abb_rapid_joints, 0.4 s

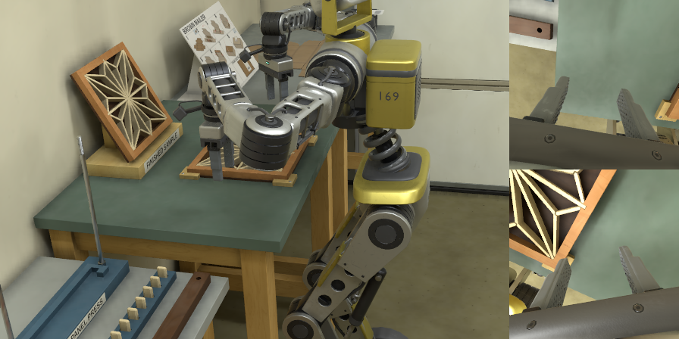R joints 83 60 -73 143 -84 99 39, 269 -189 112, 0 0 -100, 70 -71 0, 60. L joints 106 85 -94 142 -79 97 -125, 266 286 126, 0 0 -100, -5 -100 0, 60. Torso joints 373. Base. Camera -248 1648 815, 28 -86 -43, -96 -28 -6
T_ROB_R: MoveAbsJ [82.9,59.6,-73.0,143.0,-83.6,99.1,38.9], vmax, fine, tool0;
T_ROB_R: g_MoveTo 60.3;
T_ROB_L: MoveAbsJ [106.4,84.6,-94.2,141.6,-79.2,96.5,-125.1], vmax, fine, tool0;
T_ROB_L: g_MoveTo 60.4;
Set_torso [373.0];
Set_base [0.0,0.0,0.0];

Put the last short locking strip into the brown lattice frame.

T_ROB_R: MoveAbsJ [81.3,81.9,-68.3,142.3,-80.3,99.0,16.4], vmax, fine, tool0;
T_ROB_L: MoveAbsJ [106.4,84.5,-94.2,141.5,-79.4,96.5,-125.1], vmax, fine, tool0;
Set_base [-0.1,0.0,0.0];
